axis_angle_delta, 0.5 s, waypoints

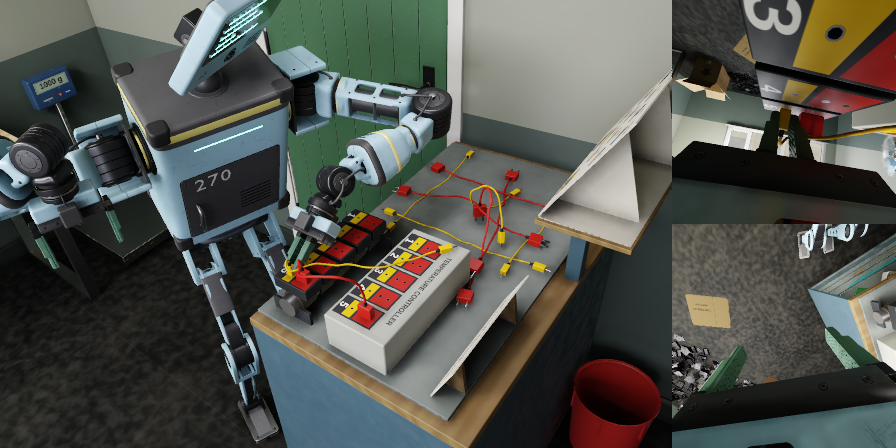R 321 -367 311, 0 0 -100, 0 100 0, 110. L 404 -6 121, 25 -76 -60, 95 31 0, 14. Base. Camera 1303 -342 936, -71 36 -60, 52 85 -11

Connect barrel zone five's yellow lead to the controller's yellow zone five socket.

right position: 0.0 0.0 0.0
left position: -0.2 0.7 0.6; rotation: -0.55 -0.83 0.13 0.1; gripper: 2.9
